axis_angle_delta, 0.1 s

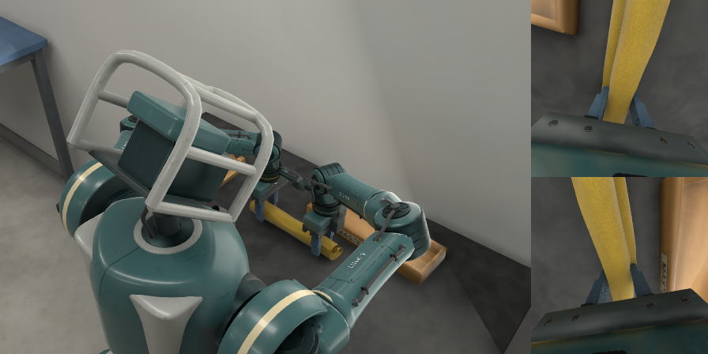R 481 48 26, -1 1 -100, 100 7 -1, 37. L 469 225 25, -1 1 -100, -100 -7 1, 37. Base. Camera -311 -545 1050, 55 54 -64, 71 -71 1

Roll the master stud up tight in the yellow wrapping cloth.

right position: 0.7 -0.7 4.0; rotation: 0.22 -0.97 -0.12 0.3; gripper: 0.0
left position: 0.7 -0.7 4.1; rotation: -0.33 -0.68 -0.65 0.7; gripper: 0.0
base: 0.0 0.0 0.0
